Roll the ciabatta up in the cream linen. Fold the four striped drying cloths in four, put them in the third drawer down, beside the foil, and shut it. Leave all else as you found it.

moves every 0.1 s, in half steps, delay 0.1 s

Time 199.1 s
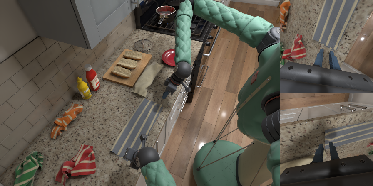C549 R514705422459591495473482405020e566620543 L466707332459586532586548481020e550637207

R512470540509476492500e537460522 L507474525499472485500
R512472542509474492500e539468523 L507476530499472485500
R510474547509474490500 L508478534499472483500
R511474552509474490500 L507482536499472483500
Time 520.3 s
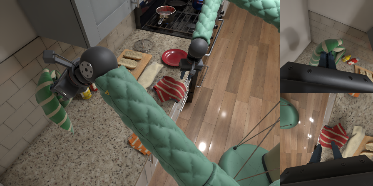C549 R544680430485598509401485496032e610601535 L421592343418553520523500597004e555619260

Re482484490 Le498488508
Re482484490 Le497488510
Re482482490 Le497486510
Re482482490 Le497484510
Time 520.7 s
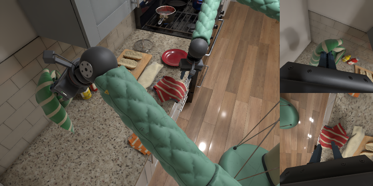C549 R544681430485598509401485496032e609596534 L421592343418553520523500597004e556615258

Re482482490 Le497484510
R503496497e482484490 Le495488509
Re485486489 L505494497e496488513
Re486490491 Le495492515
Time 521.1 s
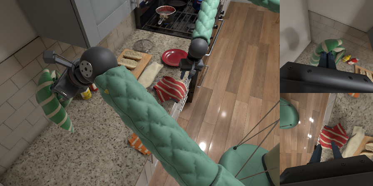C549 R544681430485598509401485496032e607591534 L421592343418553520523500597004e556612256

hold
Re486494491 Le493494515
R503496499
Re488498492 Le492496518
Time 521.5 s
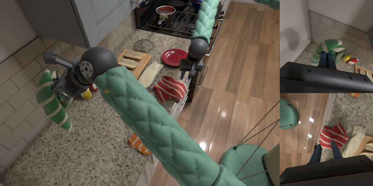C549 R544680430485598509401485496032e607589534 L421592343418553520523500597004e557610256

hold
L503494499
hold
hold
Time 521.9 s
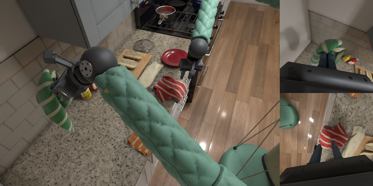C549 R544680430485598509401485496032e607589534 L421592343418553520523500597004e557610256

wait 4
R504498499
R513504504500502500500
R525512512498506499500
R543524524498512499500
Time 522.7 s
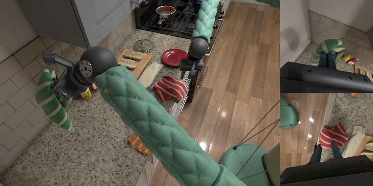C549 R546682432485599508401485499032e609590535 L421592343418553520523499597004e557610256

R557534533496514499500 L504494499
R562540537497516497500
R563544539497518497500
R559546538497516497500e538528525
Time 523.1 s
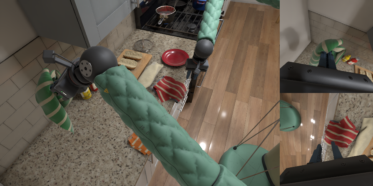C549 R557689438487599508401487509032e619596543 L421592343418553520523500597004e557610256

R559550538495516496500e542524526
R554550536495518496500
R552550535497518497500
R549550537496516499500
